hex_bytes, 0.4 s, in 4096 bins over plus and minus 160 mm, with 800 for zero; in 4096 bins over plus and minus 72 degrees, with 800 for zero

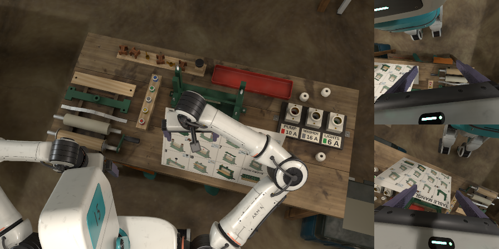R -14 1064 312, 0 100 0, -100 0 1, 128. L -320 1102 209, 0 100 0, -100 0 1, 128. Base. Camera 2214, -3 95 31, 100 3 0

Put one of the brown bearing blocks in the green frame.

80B7F27FA8008008000008008008008008008000009107EB72A
